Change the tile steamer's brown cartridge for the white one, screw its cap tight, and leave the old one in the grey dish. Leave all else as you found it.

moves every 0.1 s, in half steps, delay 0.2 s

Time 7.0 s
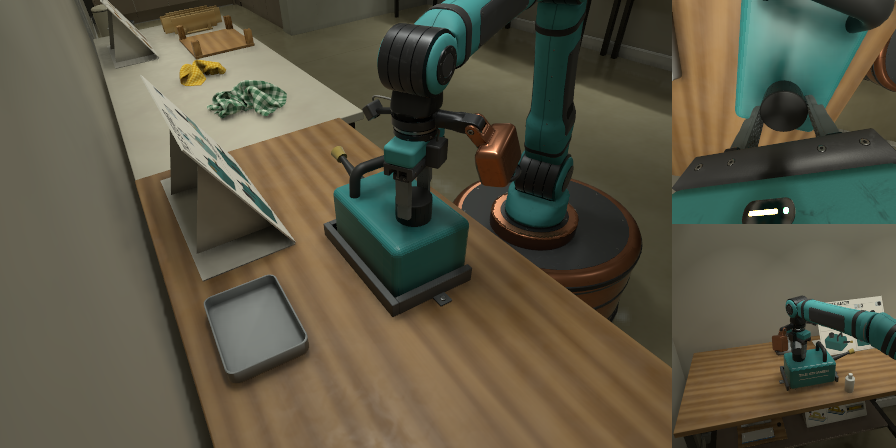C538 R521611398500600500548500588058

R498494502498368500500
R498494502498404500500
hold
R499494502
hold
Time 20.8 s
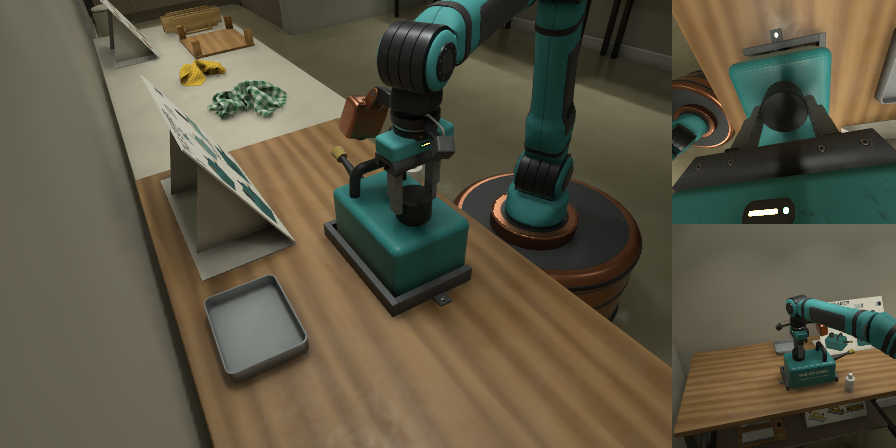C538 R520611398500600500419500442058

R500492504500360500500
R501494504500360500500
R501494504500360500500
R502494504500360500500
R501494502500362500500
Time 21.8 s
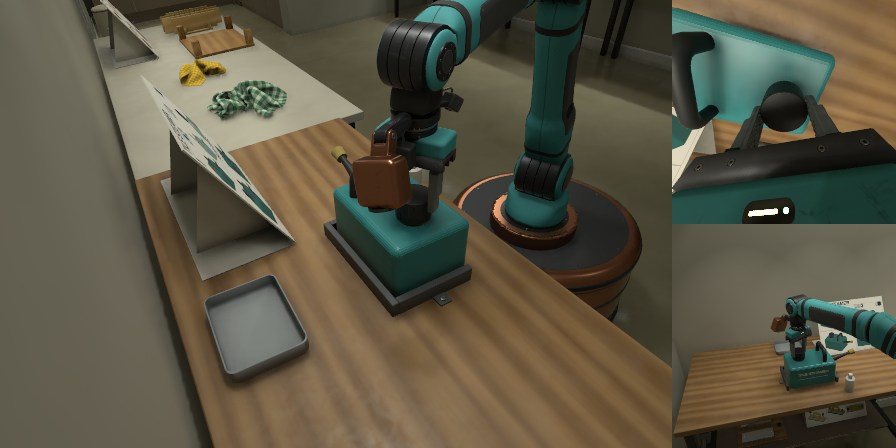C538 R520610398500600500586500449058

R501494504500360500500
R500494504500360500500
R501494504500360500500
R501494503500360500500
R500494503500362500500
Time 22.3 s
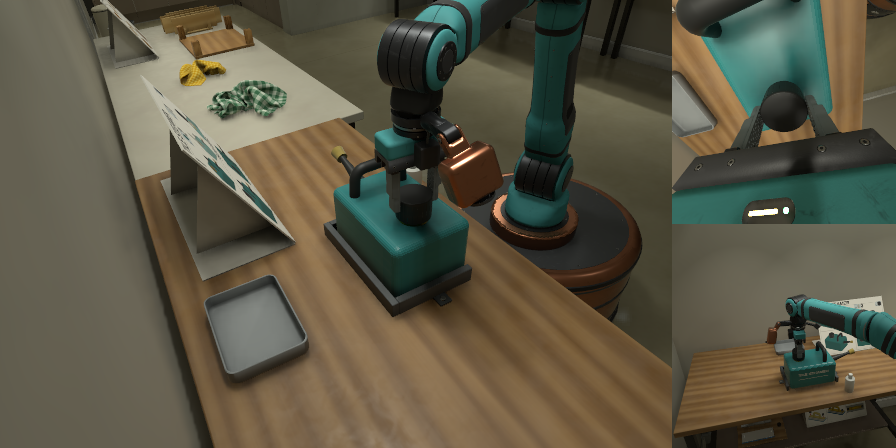C538 R520610398500600500589500545058

R500494503500362500500
R500494504500360500500
R501494504500360500500
R500494504500368500500
R500494504500406500500
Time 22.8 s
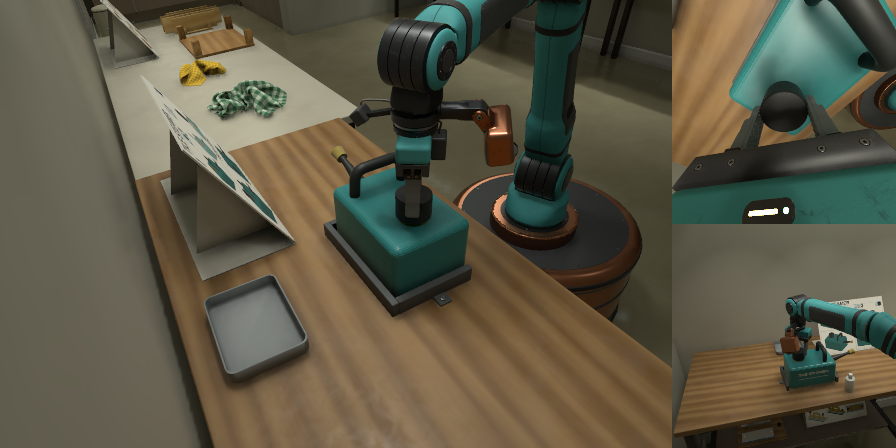C538 R520610398500600500500500600058

R501494502500448500500
R501494503
hold
hold
hold
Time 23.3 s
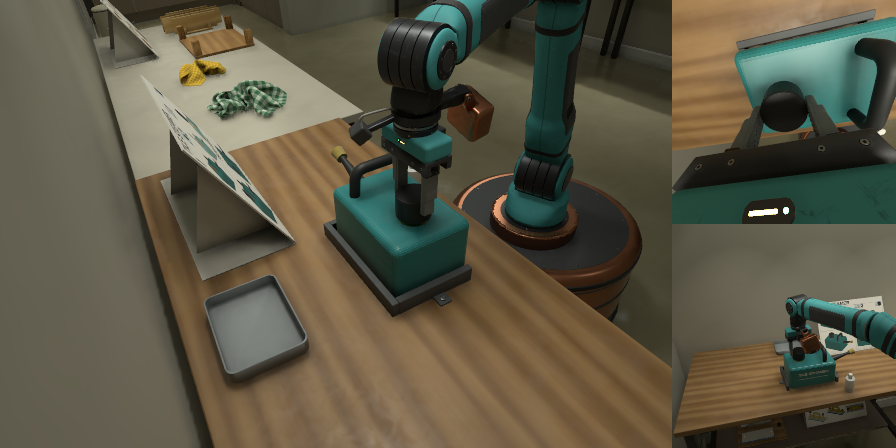C538 R520610398500600500451500587058

R501498503
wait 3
R501496503500502500512
R501496503500510500500
R501496503500548500500
R501498503500590500500
R499498502500624500500
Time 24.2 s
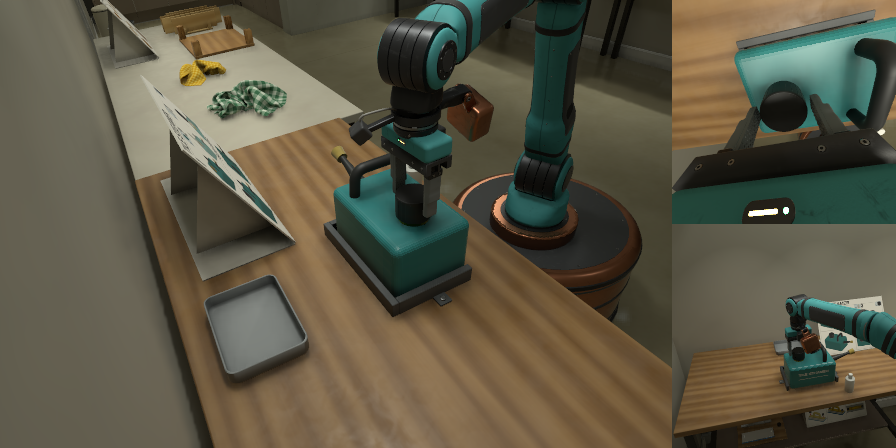C538 R520610398500600500454500589070

R499500502498638499500
R500498502498642500500
R502498502498642500500
R502498501500642500500
R501498502500644500500
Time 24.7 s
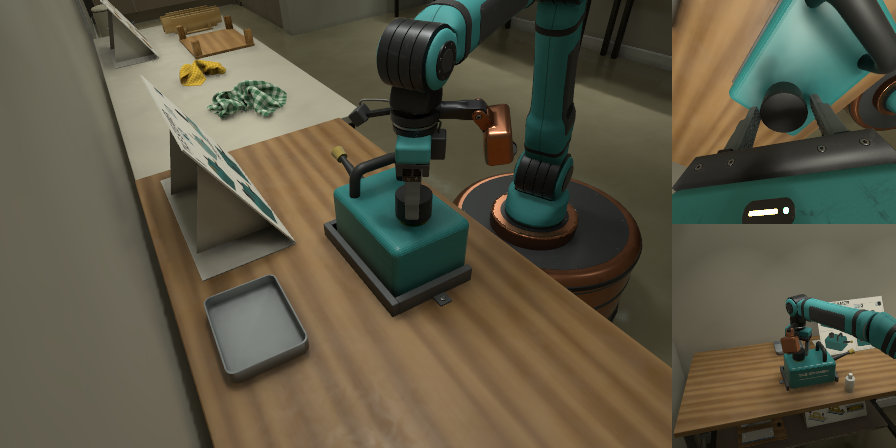C538 R520610398500600500529500596070

R501498502500644500500
R500496503499644502500
R501496503499642502500
R501498502498642501500
R502498502498642500500
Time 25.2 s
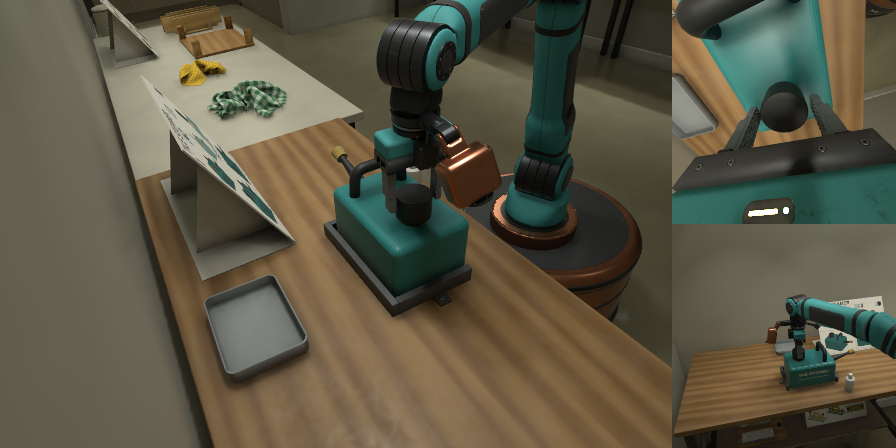C538 R520610398500600500597500525070

R500498502500636500500
R501496502500598500500
hold
hold
R501498501500504500476
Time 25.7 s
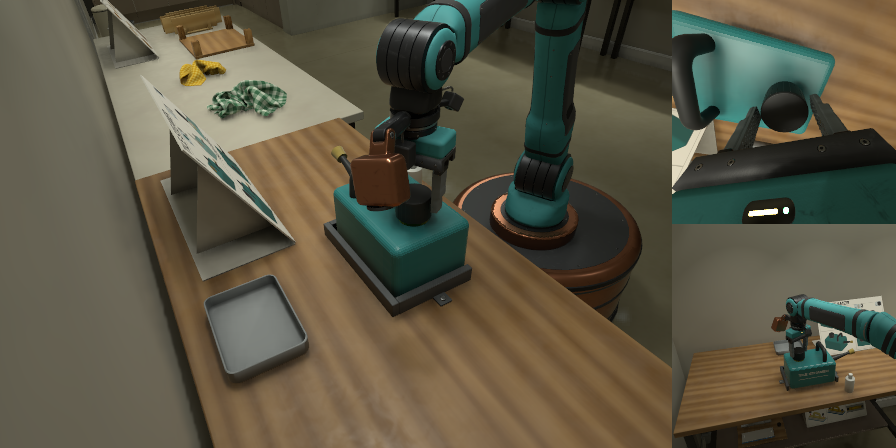C538 R520610398500600500576500435070

hold
hold
R500498503
R500498503500492500500
R500496503500454500500
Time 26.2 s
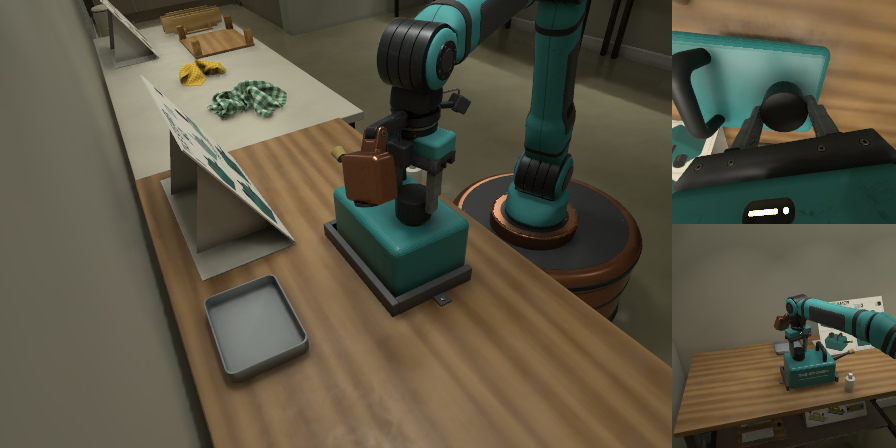C538 R520610398500600500570500429058

R500496503500410500500
R500496503499378501500
R499494503498362501500
R501494502500358500500
R500494502500356500500
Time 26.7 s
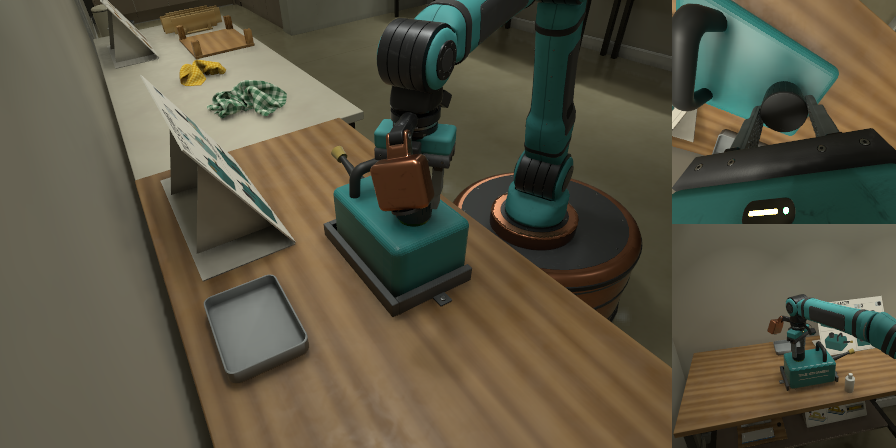C538 R520610398500600500596500471058

R500494502500356500500
R502494502500356500500
R501494503500356500500
R500494503500356500500
R500494503500356500500
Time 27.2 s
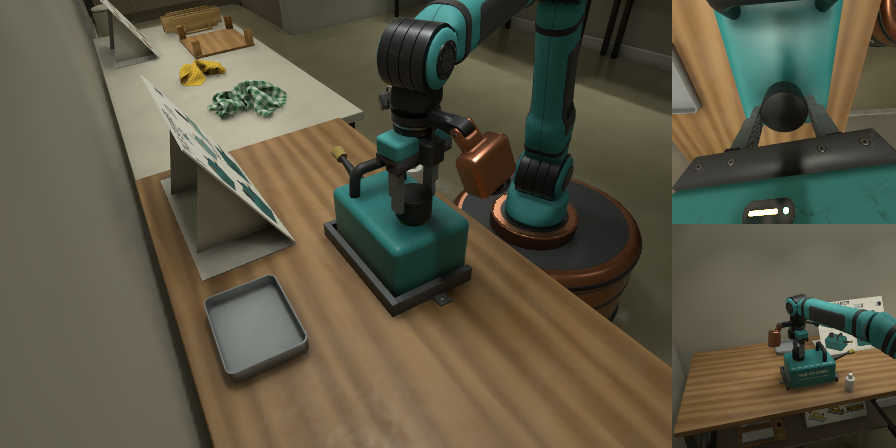C538 R520610398500600500575500567058

R501494502500356500500
R501494504500356500500
R500494502500364500500
R500496502500402500500
hold
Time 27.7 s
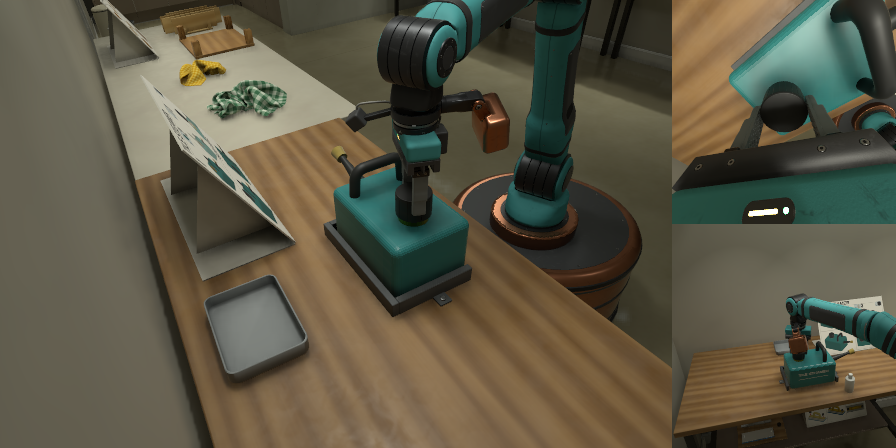C538 R520609398500600500481500598058

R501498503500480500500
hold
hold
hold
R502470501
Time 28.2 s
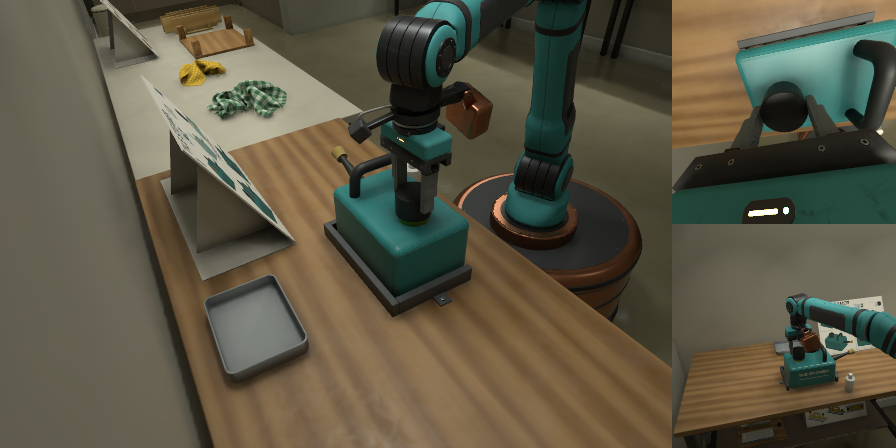C538 R520609398500600500450500587058

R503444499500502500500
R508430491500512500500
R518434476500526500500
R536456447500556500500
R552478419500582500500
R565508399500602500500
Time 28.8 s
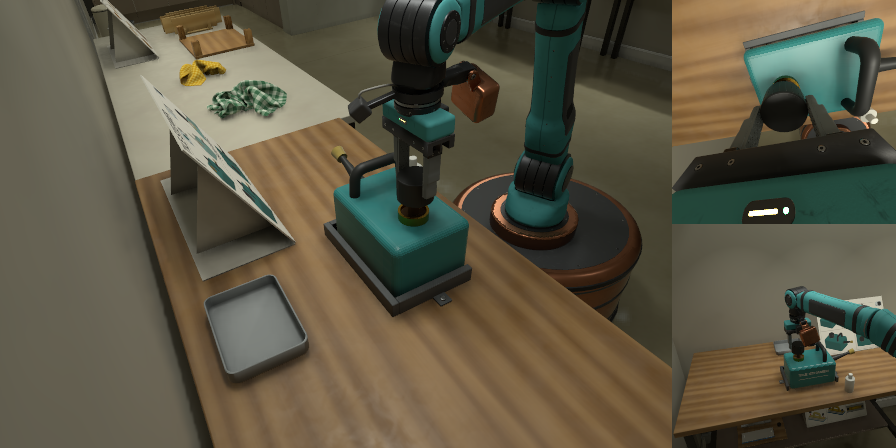C538 R521600397500600500455500589059

R568532392498608499500
R568556395498606500500
R563576403498598500500
R556596415498586500500
R547612430497572499500
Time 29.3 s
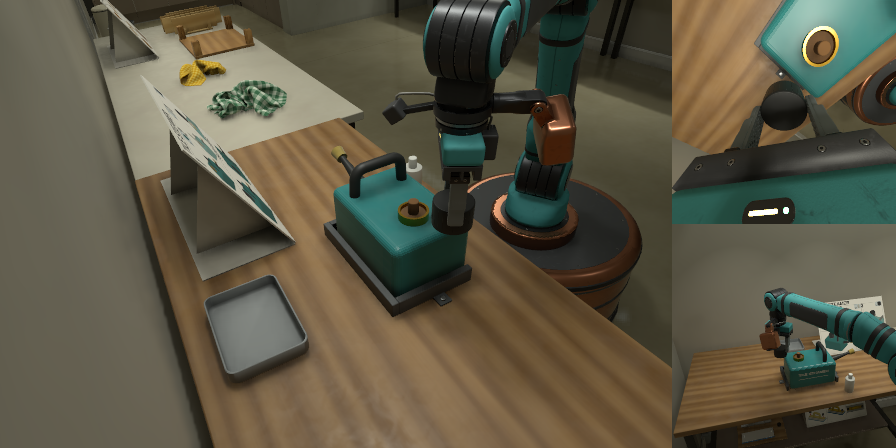C538 R533602378500600501520499598058

R534624449497554499500
R524628463497540499500
R514622479497524500500
R509606489
R504580499
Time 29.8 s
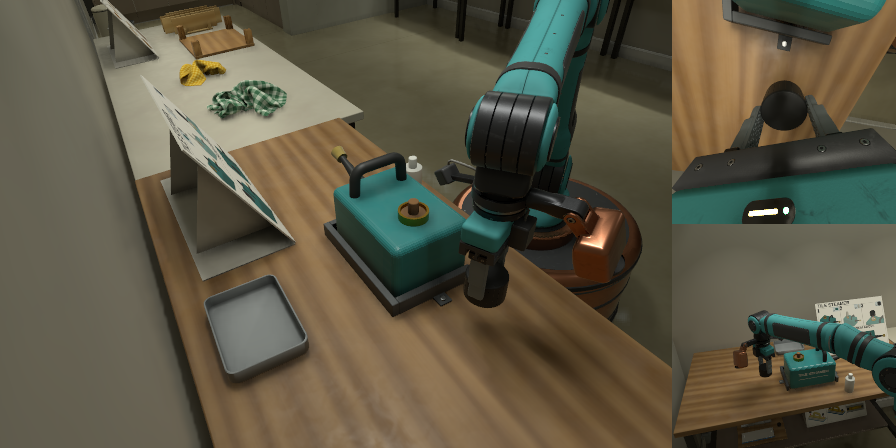C538 R542627362500600500566500575058

R501558501500502500500
R500532503
hold
hold
hold
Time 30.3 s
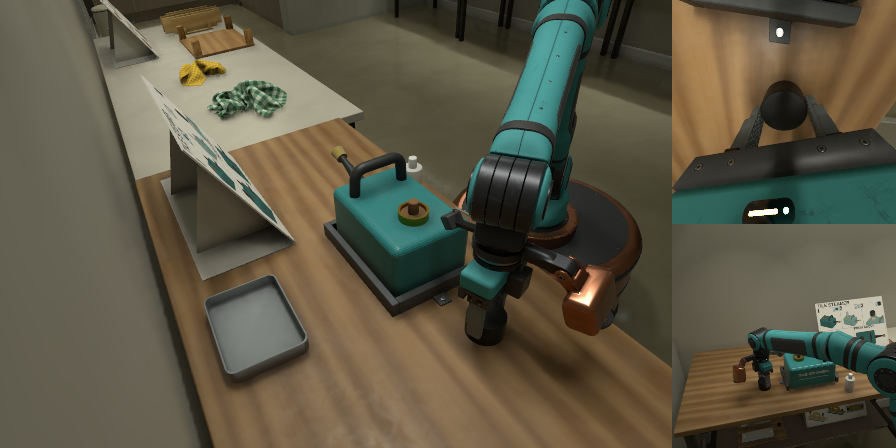C538 R543641361500600500569500572058

R500498503
hold
hold
hold
R500496503
hold
hold
hold
R500496503500500500517
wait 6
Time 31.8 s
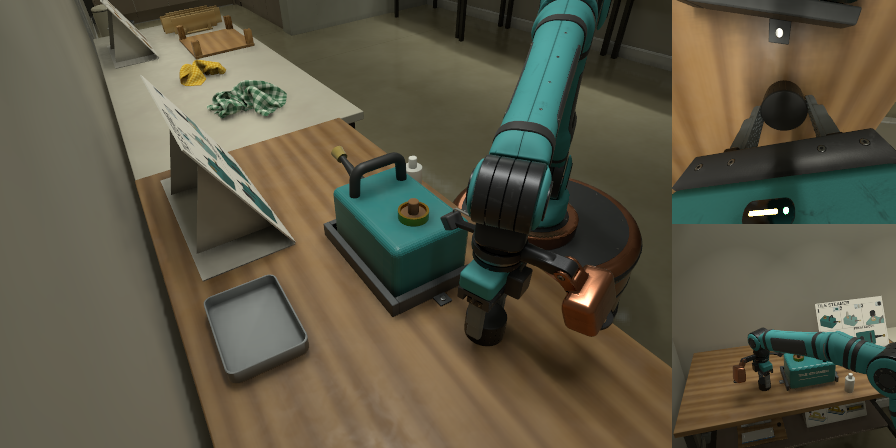C538 R543641362500600500569500572075

hold
R501472501
R500446503
R497414508497508497497
R491396520493520496500
R482388536487542490500
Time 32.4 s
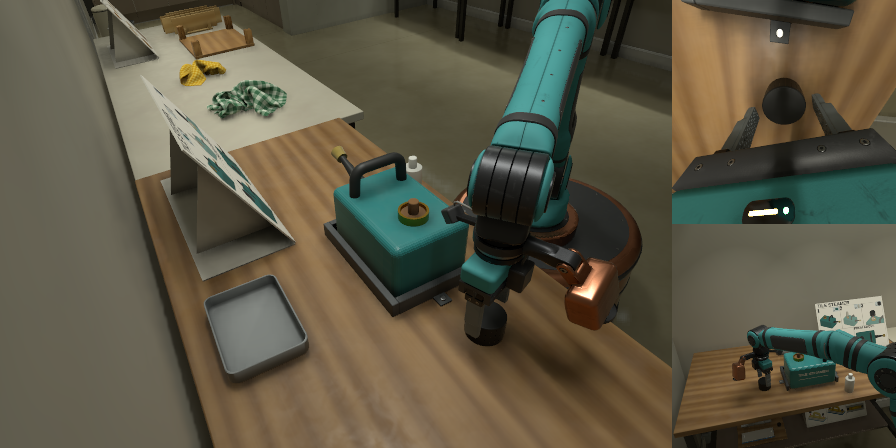C538 R543635362500600500570500572075

R472388554480562486484
R462396568474582485500
R454406578468594486490
R450416582464600490500
R446424584461602494500
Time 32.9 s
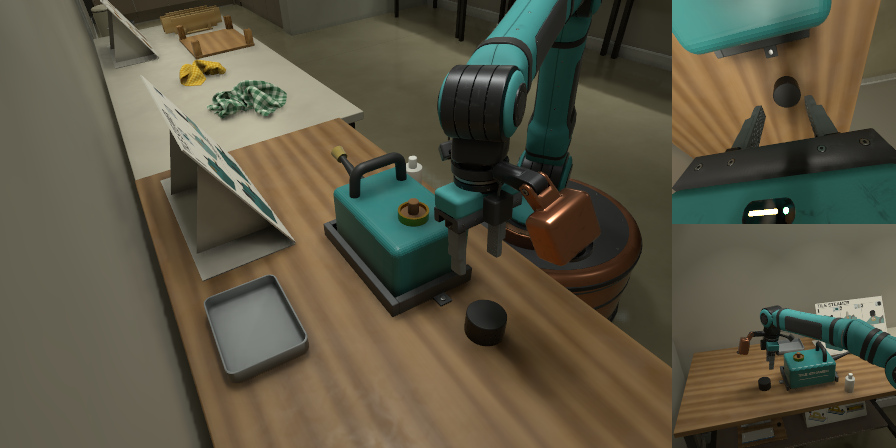C538 R537614372505599484594500535046

R442434586460602501500
R441444586461602506500
R441458585464598511500
R445474579469588514500
R457498560477568514500
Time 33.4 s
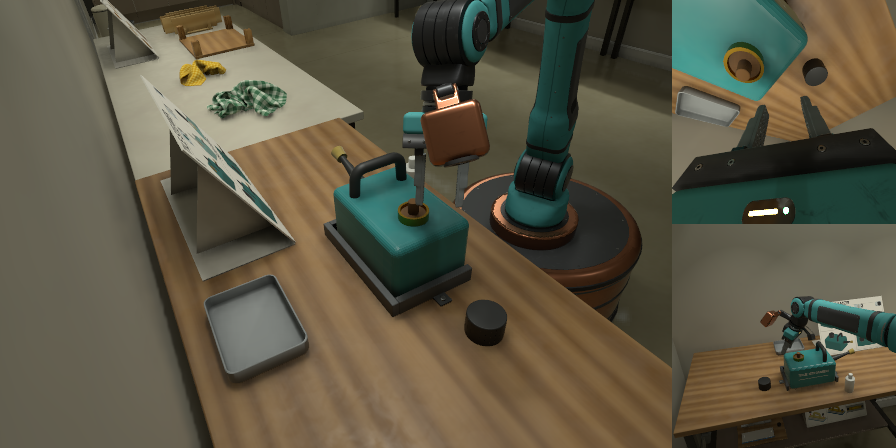C538 R527601387488592462595500470046

R472516540485544512500
R486520522493524508500
R494512510
hold
hold
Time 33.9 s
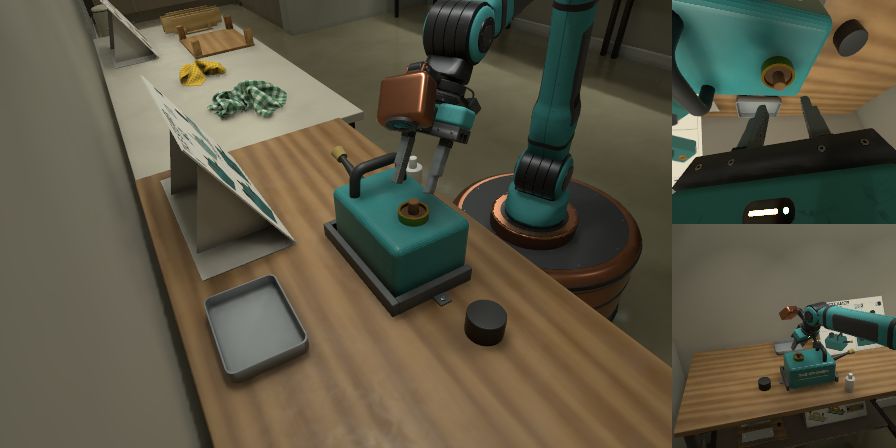C538 R519602397467585459577499436046

hold
R501516502
R500534500
R500548500
R502548499
R503532501
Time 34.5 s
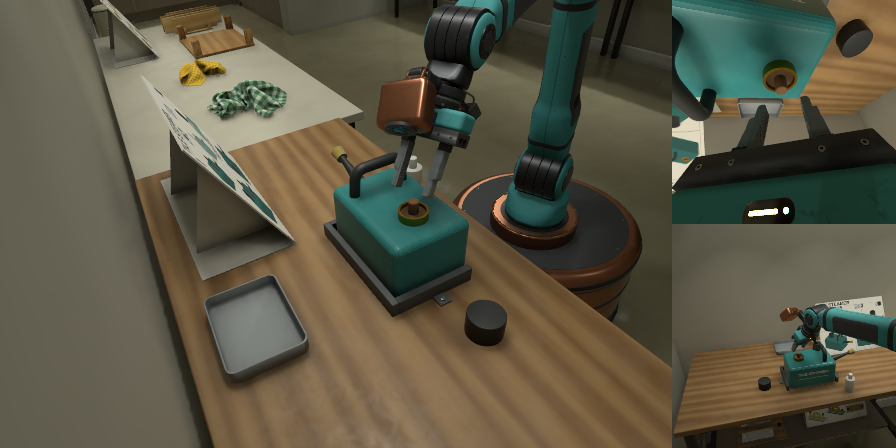C538 R519606397466585459576500435046

hold
hold
R501498502500500500460
R501498502500500500460
R501498502500500500462
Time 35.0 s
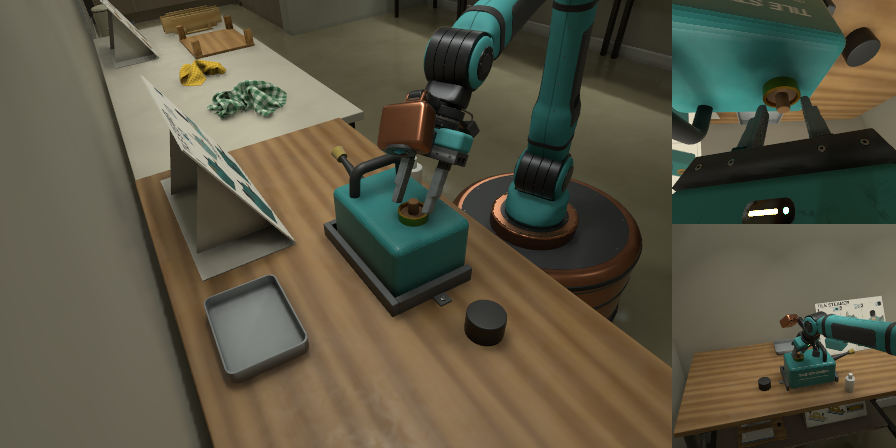C538 R519611397466585459576500435046

hold
hold
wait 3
R501468502
R501440502
R501414502
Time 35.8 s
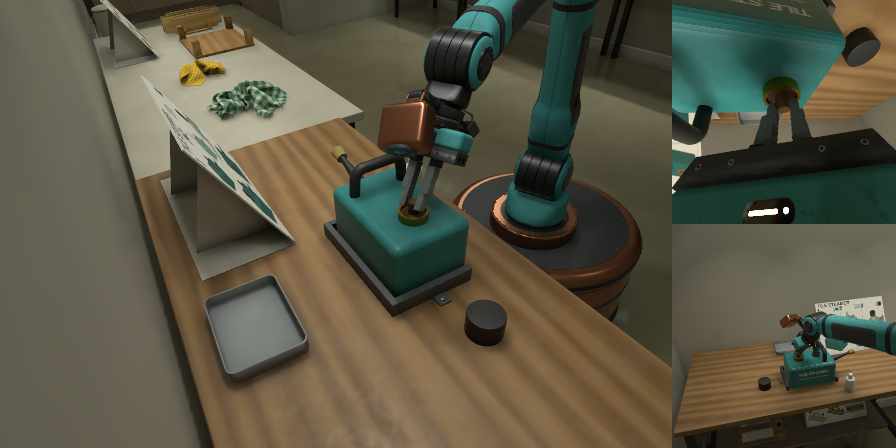C538 R519611397466585459576500435017

R501404502
R501402502
R498404501
R486418497500498500500
R468438489500496500500
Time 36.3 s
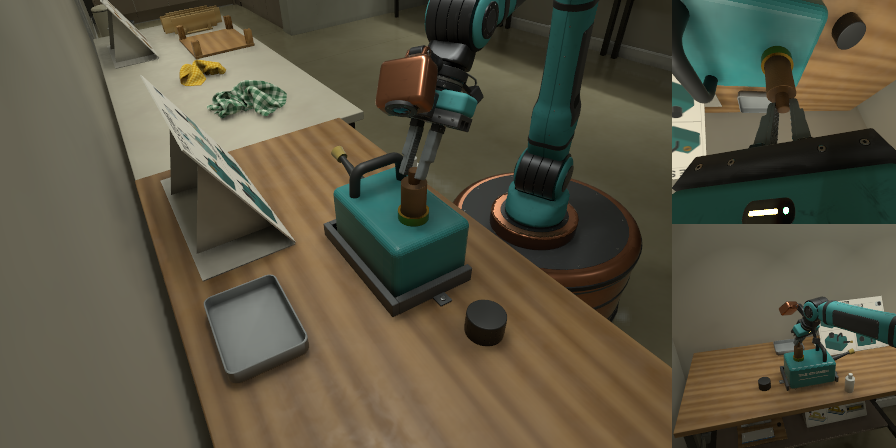C538 R519595397466585459576500435017

R435462474500494500500
R405482461500492500500
R383502450500490500500
R371514446499488503500
R368522447499488503500
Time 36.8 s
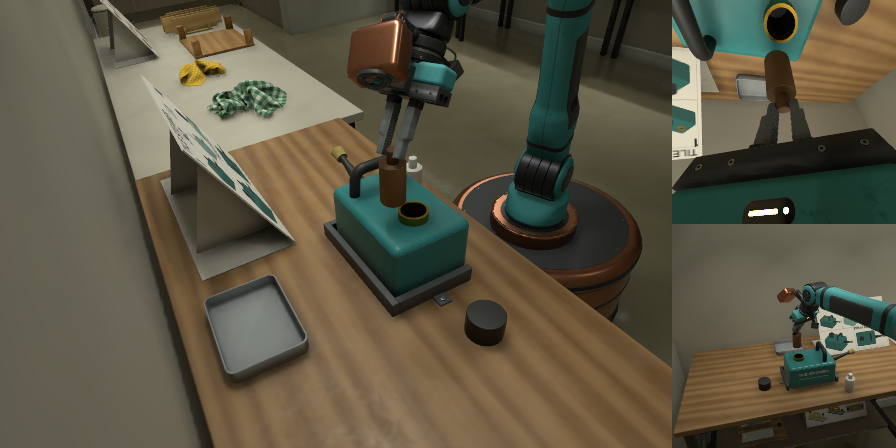C538 R506585391468585458579500439017

R371528448499488503500
R371534448498488501500
R373540448498488501500
R374548450498488501500
R377554449498488501500
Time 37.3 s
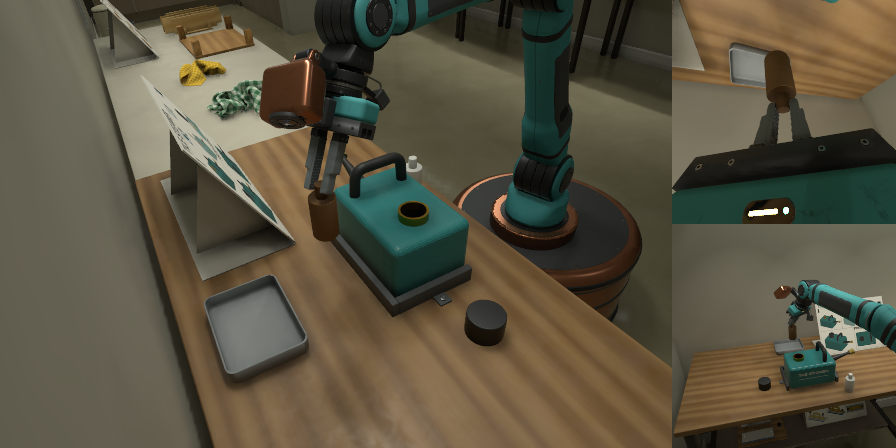C538 R479592379472585456584500446017

R383564453500490500500
R394574456500490500500
R419580466
R446576479
R473552490499498503500
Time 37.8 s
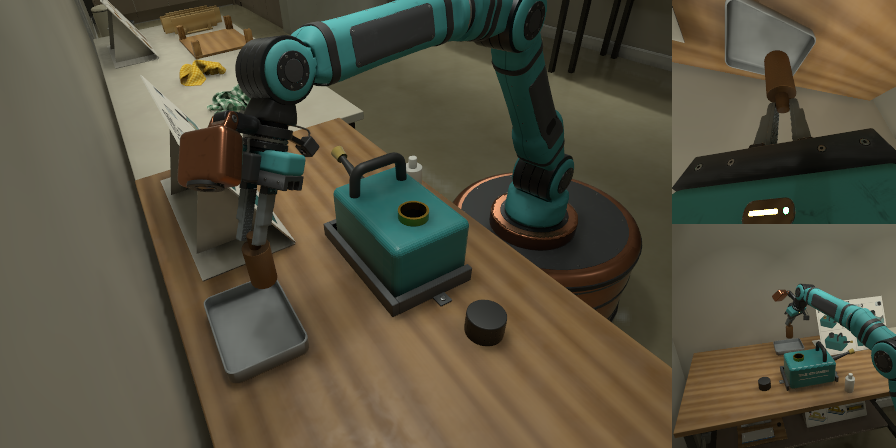C538 R457604370475585454588500452017

R490526497
hold
hold
hold
hold
